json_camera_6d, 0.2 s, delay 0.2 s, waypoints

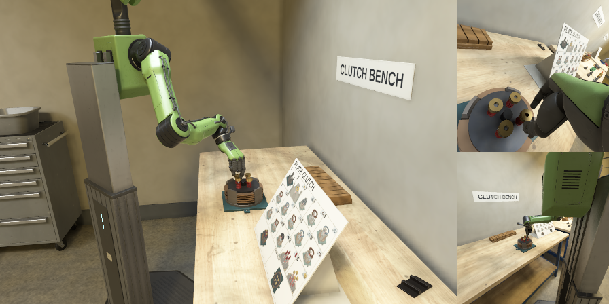R 36 91 1343, 6 95 31, 60 22 -77, 17, tips 15 24 124, 15 68 125, 6 44 70, -10 41 63. Base. Camera 646, -5 -95 -32
{"arm": {"position": [0.036, 0.091, 1.343], "rotation": [0.800, -0.235, 0.552, 0.597, 0.215, -0.773], "gripper": 0.017, "thumb": [0.015, 0.024, 0.124], "index": [0.015, 0.068, 0.125], "middle": [0.006, 0.044, 0.070], "ring": [-0.010, 0.041, 0.063]}, "base": [0.000, 0.000, 0.000]}

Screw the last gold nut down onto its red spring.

{"arm": {"position": [0.035, 0.088, 1.343], "rotation": [0.800, -0.237, 0.552, 0.597, 0.217, -0.772], "gripper": 0.016, "thumb": [0.014, 0.024, 0.124], "index": [0.015, 0.068, 0.125], "middle": [0.006, 0.043, 0.074], "ring": [-0.010, 0.040, 0.066]}, "base": [0.000, 0.000, 0.000]}
